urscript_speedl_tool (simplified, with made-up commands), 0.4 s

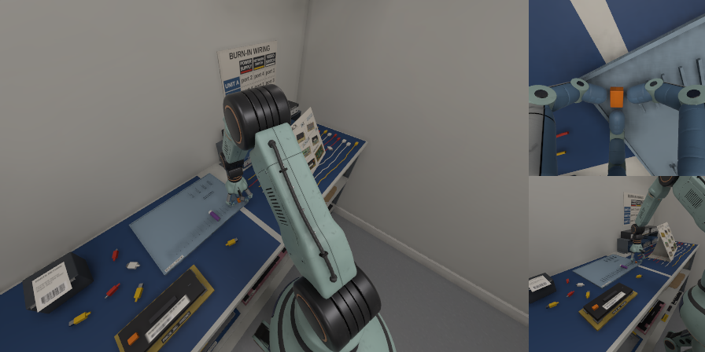R -121 668 517, 0 100 0, -99 0 13, 25, tips 0 -20 133, 18 10 133, -17 10 133. Base. Camera 680, 0 70 71, 100 0 0

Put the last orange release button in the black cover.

speedl(in_tool([-0.001, 0.000, 0.007, 0.00, 0.00, 0.00]), a=5)
rq_move(229)
set_thumb([0.000, 0.015, -0.002])
set_index([-0.011, -0.006, -0.002])
set_middle([0.011, -0.007, -0.002])
set_base([0.000, 0.000, 0.000])
